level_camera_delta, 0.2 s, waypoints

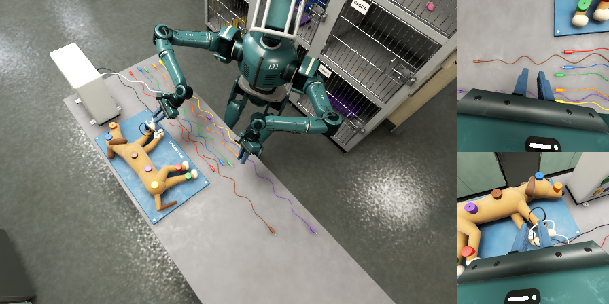R -276 1073 722, -69 68 -25, -48 -18 86, 20. L 135 1083 522, -24 87 -43, -43 30 85, 20. Base. Camera 1266, 6 89 46, 100 -7 0

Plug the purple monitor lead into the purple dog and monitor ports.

R499500501500500500500 L499499501500500500500 B505511515
